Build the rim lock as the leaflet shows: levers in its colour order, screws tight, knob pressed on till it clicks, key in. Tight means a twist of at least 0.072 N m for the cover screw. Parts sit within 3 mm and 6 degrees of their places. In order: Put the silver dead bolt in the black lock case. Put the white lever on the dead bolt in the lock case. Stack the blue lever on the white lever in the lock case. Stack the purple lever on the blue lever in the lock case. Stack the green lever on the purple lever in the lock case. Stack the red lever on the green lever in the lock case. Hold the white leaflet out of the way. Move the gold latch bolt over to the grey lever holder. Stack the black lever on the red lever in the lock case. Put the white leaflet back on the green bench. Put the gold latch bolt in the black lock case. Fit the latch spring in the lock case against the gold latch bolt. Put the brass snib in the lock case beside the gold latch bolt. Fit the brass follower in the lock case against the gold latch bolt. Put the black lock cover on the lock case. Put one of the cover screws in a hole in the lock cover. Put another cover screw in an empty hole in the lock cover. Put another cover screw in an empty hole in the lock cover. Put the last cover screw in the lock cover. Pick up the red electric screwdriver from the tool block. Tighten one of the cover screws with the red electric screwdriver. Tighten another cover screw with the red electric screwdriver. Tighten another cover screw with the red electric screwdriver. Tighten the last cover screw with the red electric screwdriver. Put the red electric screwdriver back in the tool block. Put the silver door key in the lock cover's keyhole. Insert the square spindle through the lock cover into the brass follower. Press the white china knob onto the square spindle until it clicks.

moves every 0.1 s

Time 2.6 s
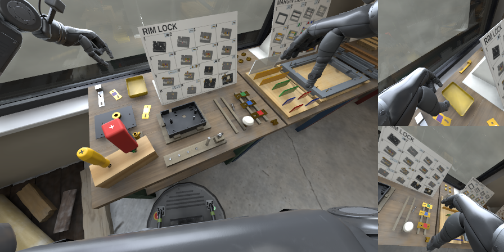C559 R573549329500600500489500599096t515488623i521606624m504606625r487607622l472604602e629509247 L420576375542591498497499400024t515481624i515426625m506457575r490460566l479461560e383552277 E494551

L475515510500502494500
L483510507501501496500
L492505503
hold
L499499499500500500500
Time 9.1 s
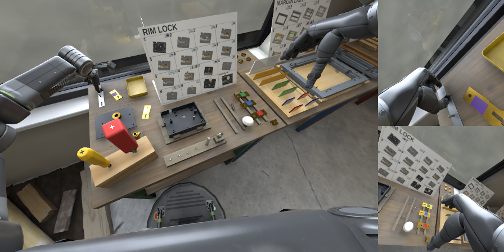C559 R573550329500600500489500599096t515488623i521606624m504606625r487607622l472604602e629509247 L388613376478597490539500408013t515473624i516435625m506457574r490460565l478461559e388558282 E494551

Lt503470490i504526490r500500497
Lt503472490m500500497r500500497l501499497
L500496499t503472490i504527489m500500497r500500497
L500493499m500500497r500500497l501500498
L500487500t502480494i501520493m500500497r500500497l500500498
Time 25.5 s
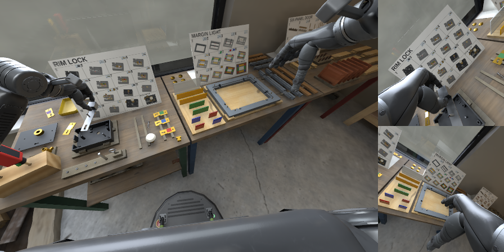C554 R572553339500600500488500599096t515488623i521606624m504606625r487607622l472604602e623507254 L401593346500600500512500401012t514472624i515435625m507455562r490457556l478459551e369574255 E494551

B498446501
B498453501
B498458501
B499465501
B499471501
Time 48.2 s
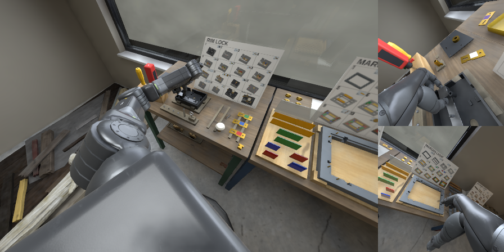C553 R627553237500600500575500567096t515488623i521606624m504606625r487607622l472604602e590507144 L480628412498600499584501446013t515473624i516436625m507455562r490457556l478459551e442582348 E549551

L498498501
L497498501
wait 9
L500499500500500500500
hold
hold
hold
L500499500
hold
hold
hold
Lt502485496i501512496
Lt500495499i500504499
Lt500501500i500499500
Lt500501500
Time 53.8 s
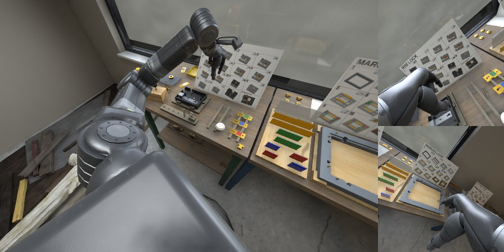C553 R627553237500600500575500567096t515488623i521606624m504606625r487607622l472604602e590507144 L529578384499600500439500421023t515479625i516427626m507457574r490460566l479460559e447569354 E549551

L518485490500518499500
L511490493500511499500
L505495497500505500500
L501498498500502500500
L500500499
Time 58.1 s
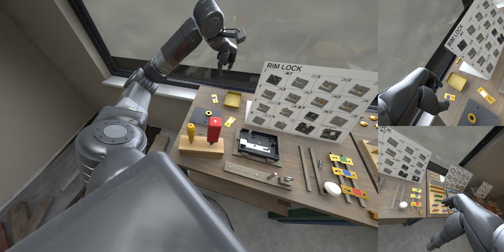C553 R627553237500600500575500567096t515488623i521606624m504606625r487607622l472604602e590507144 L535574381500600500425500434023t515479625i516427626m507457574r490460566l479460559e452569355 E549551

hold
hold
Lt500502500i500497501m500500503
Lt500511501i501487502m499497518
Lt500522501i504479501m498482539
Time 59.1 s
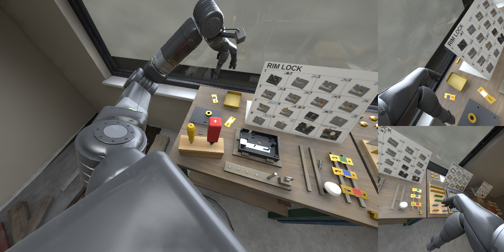C553 R627553237500600500575500567096t515488623i521606624m504606625r487607622l472604602e590507144 L535574381500600500425500434096t515511623i524396625m506398626r490460566l479460559e452569355 E549551

hold
L501500499
L504504498500499500500
L508509495500498500500e501497501
L513516492501497501500e501496501
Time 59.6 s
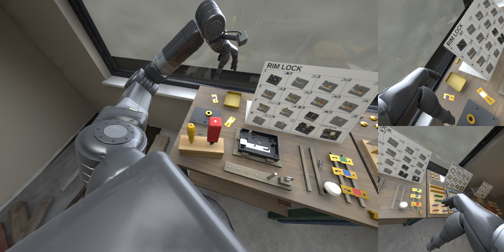C553 R627553237500600500575500567096t515488623i521606624m504606625r487607622l472604602e590507144 L537576380500600500426500433096t515512623i524396625m506394626r490460566l479460559e452569355 E549551

L517522489501496501500e502496501
L520528486501495500500e503497501
L518533483501495500500e502495502
L517537481501496500500e502495502
L514538480500497499500e502495501
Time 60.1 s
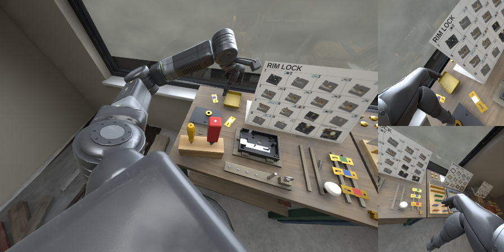C553 R627553237500600500575500567096t515488623i521606624m504606625r487607622l472604602e590507144 L546591373498600502432500427096t515512623i524396625m506394626r490460566l479460559e454566356 E549551

L510536480500497499500e501496501
L506535480499497499500e501496501
L504530482e501497501
L502523485498499499500e501498500
L500516490e500498500
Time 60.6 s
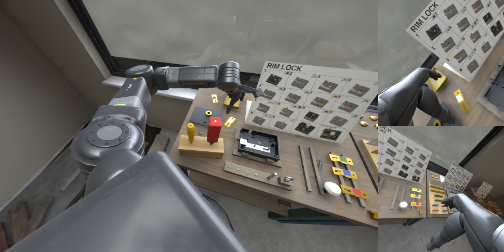C553 R627553237500600500575500567096t515488623i521606624m504606625r487607622l472604602e590507144 L549608364500600501435500424096t515512623i524396625m506394626r490460566l479460559e455565357 E549551

L499508495e500498500
hold
hold
L500500500t500498501i500501500
L500506500t500493501i500505500m500505499
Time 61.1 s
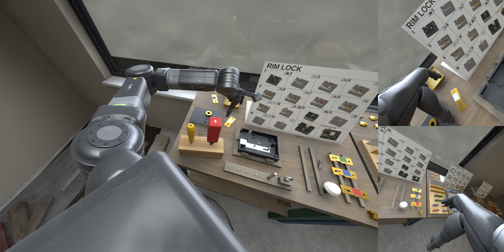C553 R627553237500600500575500567096t515488623i521606624m504606625r487607622l472604602e590507144 L549611362500600500435500424096t515511623i524399626m506394626r490460566l479460559e455564357 E549551

L500514500t500493501i500503500
L499524500i500500499m500505500
L499530500i500497498m500504500
L500530500i500496498
L500525500i500494498m500501500
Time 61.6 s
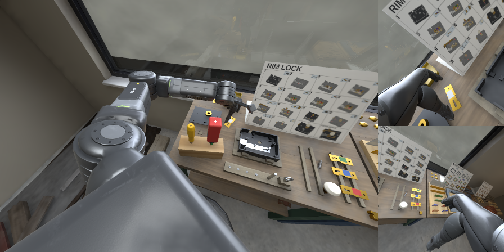C553 R627553237500600500575500567096t515488623i521606624m504606625r487607622l472604602e590507144 L550624362500600500435500424085t515504625i523405627m506402625r490460566l479460559e455569355 E549551

L499517500t500498501m500502501r500500499
L499510500t500502499i501493498m500501500r500500499
Lt500501499i501497498r500500499
Lt500501499i501498499m500499500r500500501
Li500498499r500500501
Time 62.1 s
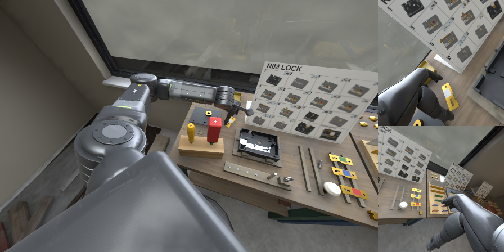C553 R627553237500600500575500567096t515488623i521606624m504606625r487607622l472604602e590507144 L549628363500600500435500424086t515504624i523405627m506402625r490460566l479460560e455572355 E549551

hold
Li500496498
Lt500497501i500493498m500501500
Lt500489502i500496499m500505500r500500498l500500498
Lt500501500i501497498m501500500r500500499l500501500
Lt500504499i501498499m500499500
Lr500500501l500500501
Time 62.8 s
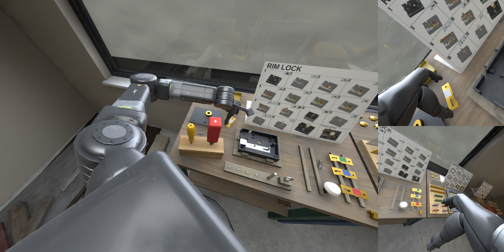C553 R627553237500600500575500567096t515488623i521606624m504606625r487607622l472604602e590507144 L549628362500600500435500424084t515502625i524404627m506403625r490460565l479461559e455572355 E549551

L500500499i500496498m500499500
L500501499i500496498
L499503499i500496498
L499504499t500493501i500494499m500503500r500500499l500500499
L499504499t501486502i500498500m500507500r500500497l500500497
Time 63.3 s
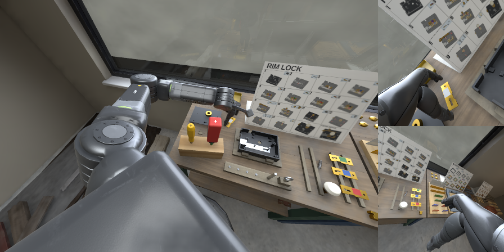C553 R627553237500600500575500567096t515488623i521606624m504606625r487607622l472604602e590507144 L549629362500600500435500424085t515503625i523403627m506403625r490460566l479461559e455572355 E549551

L500504499t501482502i500502501m500509500l501500497
L500505500t500506499i501498499m500497500r500500501l500500501
L500505500m500493500l500500502
L499505500i500497498
L499505500t500505499i500501499
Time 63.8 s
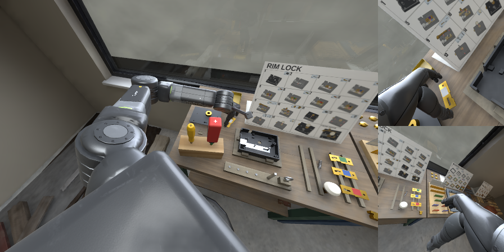C553 R627553237500600500575500567096t515488623i521606624m504606625r487607622l472604602e590507144 L549632362500600500435500424086t515502625i524400626m506402626r490460566l478461559e455573354 E549551

L499505500
L500505500i500501500
L500505500
L500504500e502499501
L499499500
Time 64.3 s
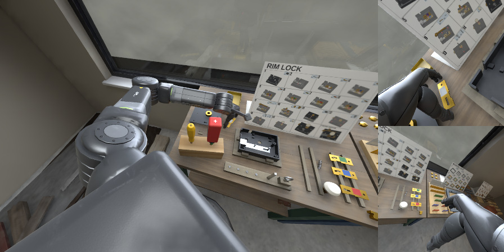C553 R627553237500600500575500567096t515488623i521606624m504606625r487607622l472604602e590507144 L550634362501600501435501424087t515504624i524402625m506402625r490460566l478461559e455574354 E549551

hold
hold
hold
hold
hold
Lt500494500i500506500m500505500
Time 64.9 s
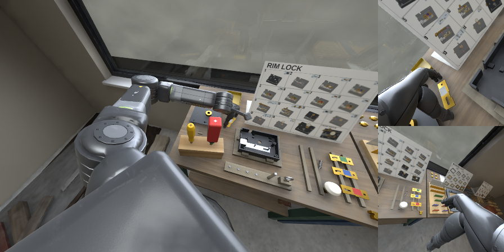C553 R627553237500600500575500567096t515488623i521606624m504606625r487607622l472604602e590507144 L549634362500600500435500424087t515504624i524402625m506402625r490460566l478461559e455573354 E549551

hold
Lt500495500i500505500m500505500
Lt500495500i500506500m500505500
Lt500495500i500506500m500505500
Lt500495500i500505500m500505500
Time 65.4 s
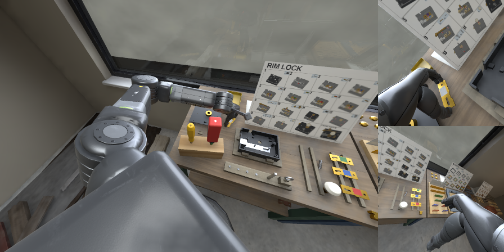C553 R627553237500600500575500567096t515488623i521606624m504606625r487607622l472604602e590507144 L549634362500600500435500424069t515495624i524412625m506410625r490460566l478461559e455573354 E549551

Lt500495500i500501500m500505500
Lt499500500m500505500
L500501499t500499500i500502500m500501500
Lt500491500i500506500m500504500r500500499l500500499
Lt501489500i500506500r500500498l501500498
L499501500t501488499i499506500m500506499r500500497l501500497
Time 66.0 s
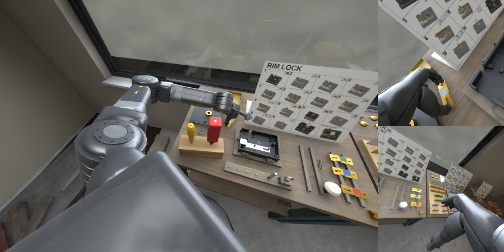C553 R627553237500600500575500567096t515488623i521606624m504606625r487607622l472604602e590507144 L549633362500600500435500424058t515489624i524417625m506414625r490460564l479461558e455573355 E549551

Lt501489499i499506500m500507499r500500497
Lt501488499i499507500m500507499l500499498
Lt501487499m500508499r500499498l500499498
Lt501485499i500508500r500499498
Lt501484498m500509499
L500499500t501483498i499509499r500499498l500500499
L499498500t501481498m500510499
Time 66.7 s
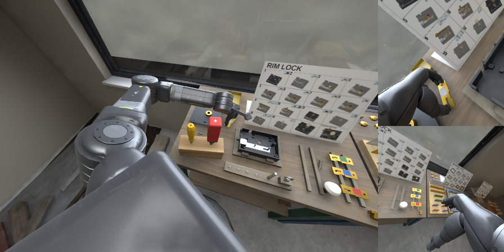C553 R627553237500600500575500567096t515488623i521606624m504606625r487607622l472604602e590507144 L549633362500600500435500424058t515489624i524417626m506415625r490459560l479460554e455573355 E549551

L499494500
L499488500t502479497i499510499m500511498r499499498l500499499
L500484500
L500483500t502477496i499511499m499512498l500499498
L500486500t503475496i499512499
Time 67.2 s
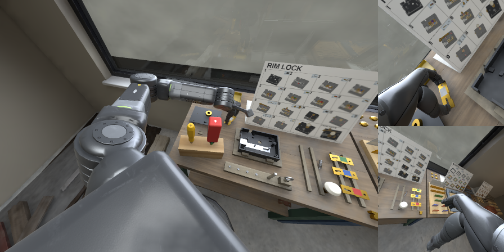C553 R627553237500600500575500567096t515488623i521606624m504606625r487607622l472604602e590507144 L549628362500600500435500424057t514489624i523418625m507415625r490458557l478459552e454571355 E549551

L500489500t503474496m499513498r500499499
hold
L500497500
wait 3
L499499500
hold
hold
L500499500
hold
hold
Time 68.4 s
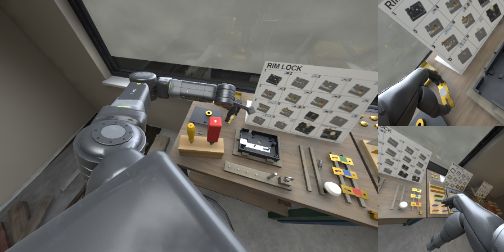C553 R627553237500600500575500567096t515488623i521606624m504606625r487607622l472604602e590507144 L549625362500600500435500424057t514488625i523418626m506415626r490457557l478458552e454570355 E549551

L501494497500502500500
L503488494500504500500
L507479489500509500500
L510472483500513500500
L514467477500518500500
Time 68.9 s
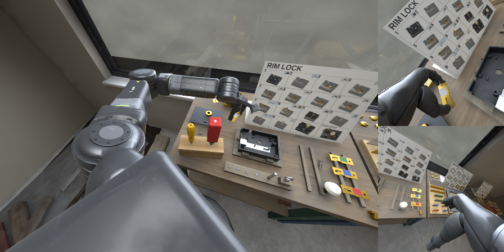C553 R627553237500600500575500567096t515488623i521606624m504606625r487607622l472604602e590507144 L553616356500600500424500435057t514488625i523418626m506415626r490457557l478458552e456568356 E549551

L517468471499522500500
L521474466499526500500e515489504
L523482463499529500500
L523492461499530500500
L525500459498532500500
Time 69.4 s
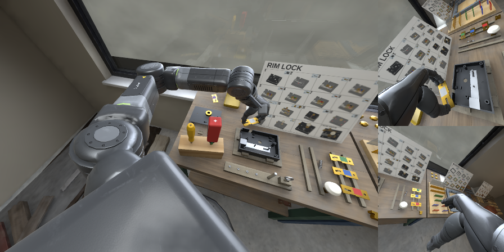C553 R627553237500600500575500567096t515488623i521606624m504606625r487607622l472604602e590507144 L564607338499600499402499478057t514488625i523418626m506415626r490457557l478458552e464564357 E549551

L525508459498532500500
L523513461499531500500
L519518467499526500500
L515520474499520499500
L510519483499513499500e514508495
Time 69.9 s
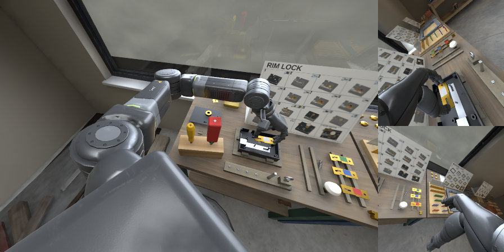C553 R627553237500600500575500567096t515488623i521606624m504606625r487607622l472604602e589507144 L574615321498600498403499525057t514488625i523418626m506415626r490457557l478458552e478569355 E549551

L505516490500508500500
L501513496500504500500
L499511499
L499507501
L499503501
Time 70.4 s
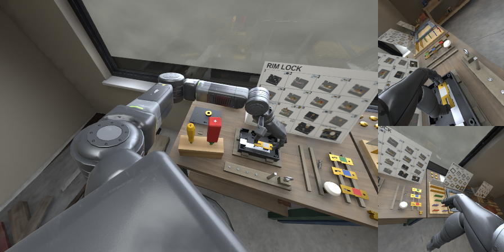C553 R627553237500600500575500567096t515488623i521606624m504606625r487607622l472604602e590507144 L576621319498600498405499530057t514488625i523418626m506415626r490457557l478458552e480572354 E549551

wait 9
L498499501
hold
hold
hold
hold
